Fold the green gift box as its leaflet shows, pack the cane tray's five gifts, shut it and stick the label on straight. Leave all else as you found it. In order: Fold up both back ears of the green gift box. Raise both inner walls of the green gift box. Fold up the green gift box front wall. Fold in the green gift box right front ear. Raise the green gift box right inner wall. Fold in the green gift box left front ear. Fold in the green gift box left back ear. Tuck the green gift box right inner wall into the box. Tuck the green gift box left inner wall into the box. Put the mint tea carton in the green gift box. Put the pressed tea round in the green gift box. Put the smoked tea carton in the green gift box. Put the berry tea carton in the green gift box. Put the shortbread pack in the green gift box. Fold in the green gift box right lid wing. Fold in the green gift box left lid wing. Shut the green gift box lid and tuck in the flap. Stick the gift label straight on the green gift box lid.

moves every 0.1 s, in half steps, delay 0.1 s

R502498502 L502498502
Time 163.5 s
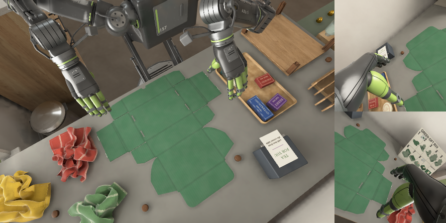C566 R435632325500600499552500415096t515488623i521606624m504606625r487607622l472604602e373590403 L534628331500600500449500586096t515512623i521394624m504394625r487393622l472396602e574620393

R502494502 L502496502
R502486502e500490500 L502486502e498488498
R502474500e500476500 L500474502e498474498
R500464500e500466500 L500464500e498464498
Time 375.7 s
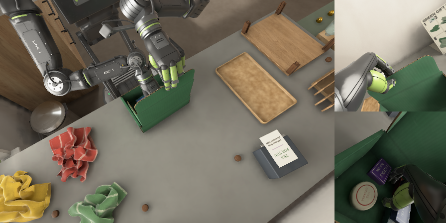C566 R479679338492599489562497422043t516519624i524577626m506578625r490540566l479539559e393638345 L493610320517591462449540576000t515463623i523450625m508450624r490460563l479460556e518612408

Rt499497500 L494498508487500491500r500500497l501499498
Rt499496500 L488502518476500481500t504469485l500500498
Rt499495500i501504500 L481506528471500478500r500499497l500500498
L476512535472502481500
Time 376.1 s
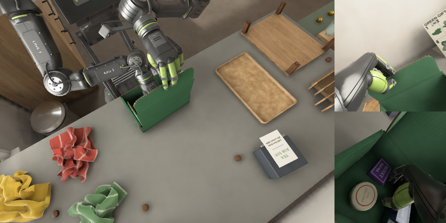C566 R479679338492599489562497422043t516519624i524576626m506578625r490540566l479539559e393638345 L491610322524584452453553570000t516464624i527450625m506451624r490460559l479459553e519616412

Rt499494500 L475520536478502485500i492516492m499513492r500499498l500499498
L478530533486500488500
Rt499493501i501504501 L480542525495500494500e500524522
L485552522t504471486i493518491r500499499e499520519
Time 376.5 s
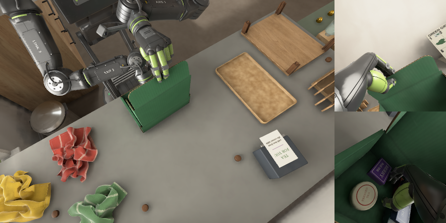C566 R479679338492599490562497422046t515517624i524578625m506578625r490540566l479539559e393638345 L487611329531574440458567561000t515462623i526450626m506450625r490459557l478459551e519621416

L490560515
Rt500494501 L493560510508500503500t503479491i495514494m498512494
Ri501503501 L492548512519500511500t501491497i499504498m500504498
Rt500494500i501503501 L490540515534500521500t500498499i502497501m500499501r500501501
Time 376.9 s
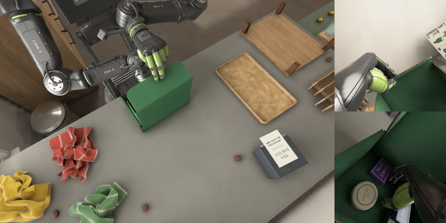C566 R479679339491599490562497422046t515517624i524578625m506578625r490540566l479539559e393638345 L484618333531573439459568561000t515464624i524451625m507449624r490458556l478459551e519625420

L493536507542500526500t500498499i501495501m498499500
L502532497542500526500t500498498i501493501m498499499
L507530490542500526500t500506498i500484499m499489498r500501502l500500503e491486477
Rt501499500i501501500m500499500 L510528490540500527500t501506498i500486498m499489497r500501506l500501503
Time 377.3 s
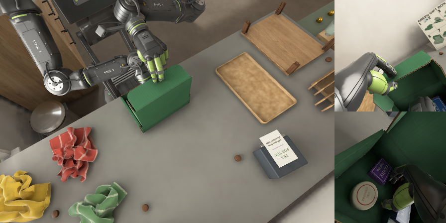C566 R479679339492599490563497422050t514513624i524578625m506578625r490540566l479539559e393638345 L482624336517591461450542576015t515472625i526444626m507439626r490459557l478459551e516624415

Rt501506500i500498500m500497499 L507518493525500517500t501508499i499490499m498488498l501502506
Rt501511499i500495500m500495499r500500497l500500497 Lt500501501i499496500m498492500
Rt502515499i500493500m500494499 Lt500498501i498498501m498495501r500500502l500500503
Rr500500497l501500497 Li498499500m500502501r500500502l500500502
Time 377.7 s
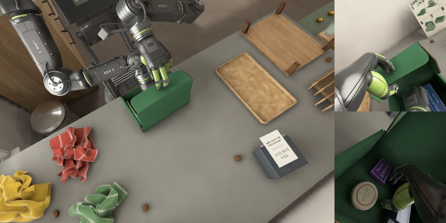C566 R479679339492599490563497422047t514514624i523578625m506575625r490540565l479539559e393638345 L482627335508596474447526581034t515478623i525431625m506428624r490460563l479460557e515623414

Rt501506499i500496500m500499500r500500497l501501498 Lt500498500i498500500m501504501
Rt500498500i500498500m500503500l501501498 L503498499504498501500m501505501r500500502
Rt500495500i500499500r500500497l500500498 L503468499507498504500l500501501
Rt500494501m500503501r500501499l500501499 L502434497510500507500t500505500i500494500m500495501
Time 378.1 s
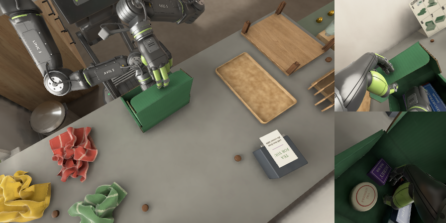C566 R479679338492599489563497422034t515525623i523576625m506573624r490540561l479540555e393638345 L483627335508597475446525581029t515475624i523431625m506431624r490460565l479461559e515623413

Rt500494501i500500501m500502501 L506418492512500508500m500493502l500500501e510430461
Rt500494501r500501501l500500502 L511424481512500508500i501496500m500493501e521410466
Rt500493501m500501500r500501502 L527452460512500508500t500502500m500498500e521424480
Ri501501501r500500502l500499502 L542484439512500508500e513440487
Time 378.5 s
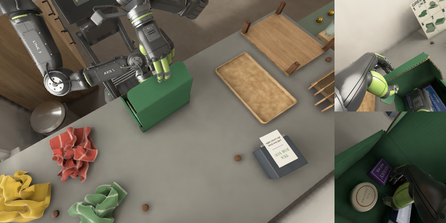C566 R480679338492599490563497422038t515523623i523576625m506576625r490541561l479540555e393638345 L485611332502599484445515582039t515480624i523426625m506425626r490460566l479461560e517606405

Rm500501500r500500502l500499502 L550502430510500507500e505450486
Rr500500502 L548506433507500507500e496468485
L528504459
L510500485
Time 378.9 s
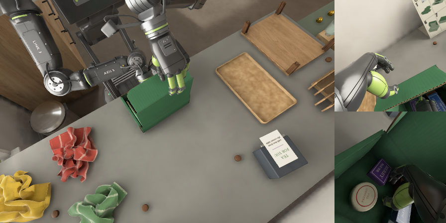C566 R480679338492599490563497422040t515521623i523576625m506577625r490541563l478539557e393638345 L493611319498600491445506583040t515480624i524426625m506425625r490460566l479461560e518599403

Rl501500501 L501498498498500499500
Rr500500501 L499500502
hold
Rt500495501
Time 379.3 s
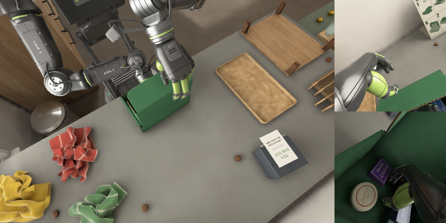C566 R479679338492599490563497422040t515521623i523576625m506577625r490541564l479539558e393638345 L494611317497600491445506583040t515480624i524426625m506425625r490460566l479461560e517598402

hold
L497498501
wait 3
L496510507503500502500t500509500i500491500m500492500
L492522512505500503500e507502507
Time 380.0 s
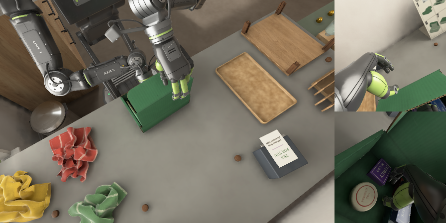C566 R479679338492599490563497422040t515521624i523576625m506577625r490541565l479539558e393638345 L494611317497600491445506583040t515480624i524426625m506425625r490460566l479461560e517599402

L490528515505500503500i500493500e512496511
L490526515507500504500t500502500e509500508
L487526515508500506500e502508504
L489526517512500508500t500497500i500501500m500501500
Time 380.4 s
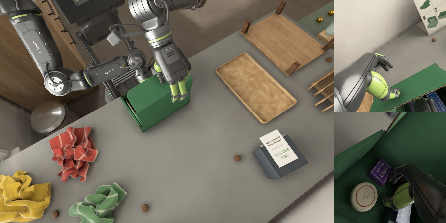C566 R479679338492599490563497422040t515521624i523576625m506577625r490541565l479539558e393638345 L492616320494600495445501583056t515489624i524417625m506417626r490460566l479461560e519599404

L489526517513500509500t500493500i500503500m500503499r500499499l500500499
L489528517513500509500t500487499i499506500m500506499r500500498l500500497
L489528517513500509500t501482497i499509499m500509498r500500497l501500497
L490530515515500510500t500498500i500505500m500504500r500500501l500500501
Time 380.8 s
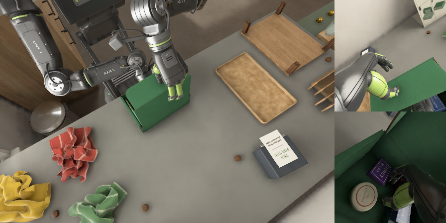C566 R479679338492599490563497422040t515521624i523576625m506577625r490541565l479539558e393638345 L490622324488599504445490583047t515483624i524420625m506420625r490460565l478461559e518601404

L489532512515500510500i501500500m500499501l500500502
L489532512515500510500t500500501i500502500m500501501r500500501l500500501e499504502
L494520508t501488498i499506499m500505499r500500497l501500498e503496502
Lt501492499i500504500m500504499
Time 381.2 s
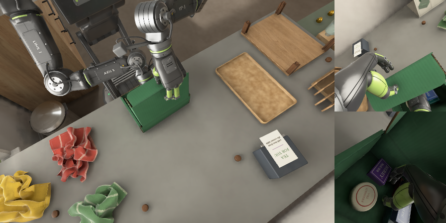C566 R479679338492599490563497422040t515521624i523576625m506577625r490541565l479539558e393638345 L487628328481597515446476581040t515480624i524425625m506424625r490460566l478461559e517603404

Lt500504501i500499501m500500501r500500501l500500501
Lt499510502m500498501
R488518507t500501500i500495500m500494499 Lt499510502
R482482512t501512498i500490499m500490498r500500499l500500499 Lt499506501
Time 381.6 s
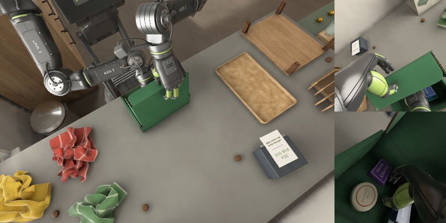C566 R479679338492599490563497422040t515521624i523576625m506577625r490541565l479539558e393638345 L487628328480597516446475581036t515478624i523427626m506427625r491460565l479461559e518602404

R474440521504494505500t502524494i499483497m500485496r500500497l500500498
R469404525505476496500t503530490i498482496m499485495l500500497 L498502503
R454404525506456492500t502522492i499487497m499488496r499500497e438466453 Lt500498500
R432424514507446490500t498482506i501509503m500508504r500499503l500500502e398460450 Lt500497500
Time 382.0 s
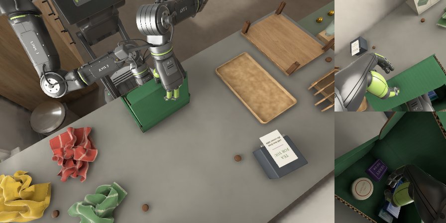C566 R475668342492599491568499427004t517542619i523561622m506562621r491541562l479539556e389636342 L487628328480597517446475580044t515485625i523426626m506426625r491460566l479461559e518602404

R412446501508444488500t498475508r500499503l500500502e366458459 Lt500496500
R398464494508444488500r500499503e341450474 Lt500495500
R392476487508446488500r500500502l500500502 L498504503498500496500t500495500
R397480474508450491500 L490506518488500489500t500494499
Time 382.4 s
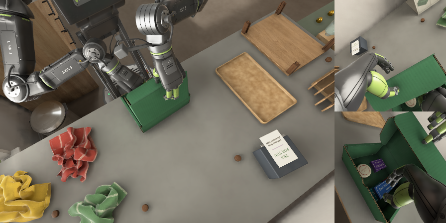C566 R458657343503600494591495459028t515526624i523569625m506569625r490540565l479539558e363627334 L487628328480597517446475580042t515484625i523426626m506426625r491460566l479461559e518603404

R403484458506454495500 L480514533477500484500
R412486445502458497500 L476518539470500480500
R418488435501462498500 L475520541469500479500t501498500
R420490429501464498500 L475524541470500480500
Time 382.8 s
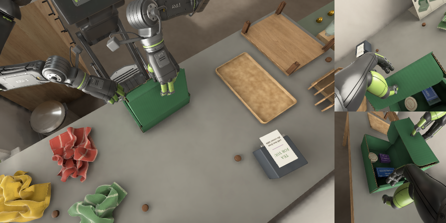C566 R437654335508600499599492493031t515523624i524570625m506570625r490540566l479539559e334610336 L484630333490599503444492583037t514479624i523426626m506426625r491460566l479461559e521607409

R425490432501468498500 L476526539471500478500
R455492460501480498500 L476528539471500478500t501500501
R486496488 L477530538470500480500t501501501
L477534538469500479500e500530522
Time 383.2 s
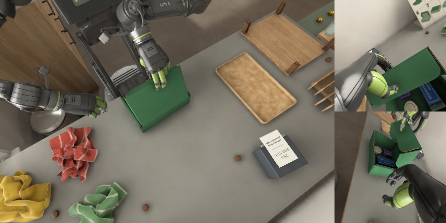C566 R422653322509600501598491515031t515523624i524570625m506570625r490540566l479539559e324601339 L478635341507597478446522581037t515478624i523426626m506426625r491460566l479461559e523615416

R502498504 L479536534469500479500t501502500e498528518
L480540533470500480500
L480542530470500480500t500502500i500499499m500499500
L481544528470500480500
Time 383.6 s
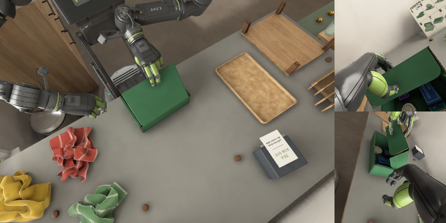C566 R422653322509600501599491515031t515523624i524570625m506570625r490540566l479539559e324601339 L474643347520588458451547573040t516481624i523426626m506426625r491460566l479461559e521622420

L482546526469502479500i500499500
L486548524470502480500
L488546521472500481500e476548528
L493526514482500488500e483536522
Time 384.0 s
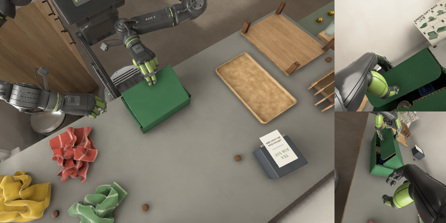C566 R422653322509600501599491515031t515523624i524570625m506570625r490540566l479539559e324601339 L471652351532573440459568561043t515482625i523424626m506424625r491460566l479461559e517631424

L497508508m500502500
Li500502500
Lt500498500
L502500501502500501500t500505500i501495500m500495500
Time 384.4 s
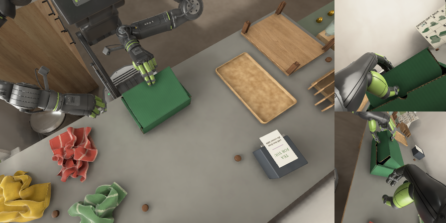C566 R422653322509600501599491515031t515523624i524570625m506570625r490540566l479539559e324601339 L471654352534569436462572558044t515483625i523425626m506424626r491460566l479461559e516632425

L501504503512500508500t500509500i501490500m500490500
L498508506523500516500t500507500i500493500m500493500
L494510508528500519500t500510500i500493500m500493500
L493510510528502519500t500506500
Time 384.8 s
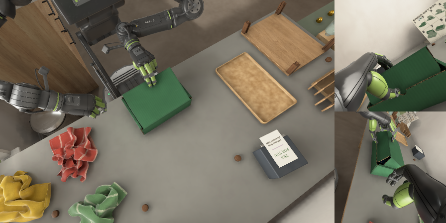C566 R423653322509600501599491515031t515523624i524570625m506570625r490540566l479539559e324601339 L470656353527580447456560567061t515491625i524415626m506415626r491460566l479461559e517632426

L496510509528502519500t500503499i500497499m500497499e506492499
L497510508529500522500t500499499e505492496
L498514506530500520500t500498500e502496497
L497518508530500520500m500501500e500498500
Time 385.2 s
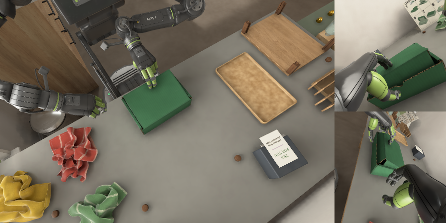C566 R422653322509600501599491515031t515523624i524570625m506570625r490540566l479539559e324601339 L469659355516591463449540577067t515494624i524412625m506411625r491460566l479461559e518631426

L498522506528500519500i500501501m500502501e502498501
L499524504526500518500m500503501e502500501
L499516504517500511500m500504501
Lm500504500
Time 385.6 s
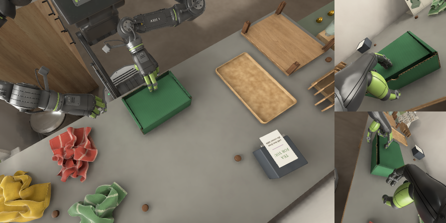C566 R422653322509600501599491515031t515523624i524570625m506570625r490540566l479539559e324601339 L468663356504598482446518582066t515493624i524413626m506411625r491460566l479461559e518631426

Lm500505501
Lm500506501
Lm500507501
Lm500507500
L499504504m500508500
L499490504
L499476504m500508500
